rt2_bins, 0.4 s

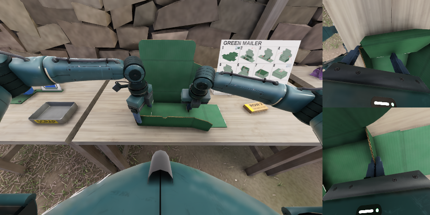R 485 -144 825, 31 -1 -95, -4 -100 0, 2. L 431 73 847, 6 -3 -100, 92 -40 7, 86. Base. Head 0 46. Camera 109 -1 1207, 70 0 -72, -1 -100 0

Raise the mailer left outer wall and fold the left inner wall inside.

0 128 128 128 128 128 128 255 129 132 120 133 136 147 60 128 128 128 128 128
